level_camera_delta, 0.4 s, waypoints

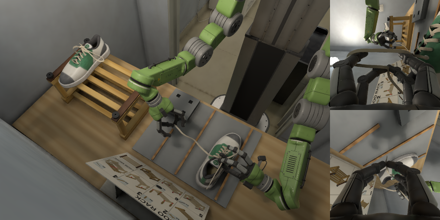R 1 872 413, 45 84 -29, 82 -26 51, 0, tips 18 -5 144, 18 10 145, -18 31 146, -18 -37 147. L 181 852 279, -82 -15 56, -15 99 4, 68, tips 19 37 146, 18 -47 147, -18 1 139, -18 11 144. Base. Camera 1024, -4 87 49, 100 4 0

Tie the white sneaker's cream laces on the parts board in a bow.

R504477504516538471500t500509496i500487493m500499500r500500500 L500500500500500500501t500500500i500499500m500503499r500495498 B500500500
